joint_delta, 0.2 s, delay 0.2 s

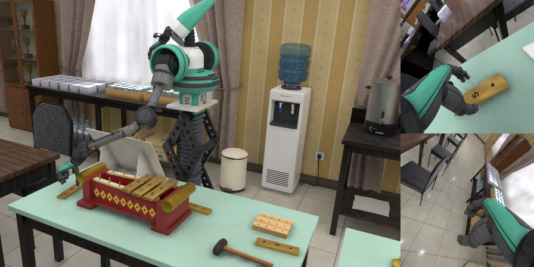R joints 45 63 -12 117 59 -102 38, 449 -346 566, 1 1 -100, 98 -19 1, 54, tips 15 12 125, 24 81 125, 7 81 126, -10 40 66, -21 39 59. L joints -4 33 21 55 64 -38 -46, 349 583 49, 0 -1 -100, -99 -15 0, 65, tips 15 -7 124, 24 -87 126, 6 -87 125, -10 -40 66, -21 -39 60. Torso joints 423. Base. Camera -951 1819 867, 41 -86 -30, -90 -44 4

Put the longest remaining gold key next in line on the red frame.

R500500500500500500500499t500500500i500500500m500501500r500500499l500500500 L510494498476508515474501t500500500i500500500m500500500r500500500l500500500 B500500500
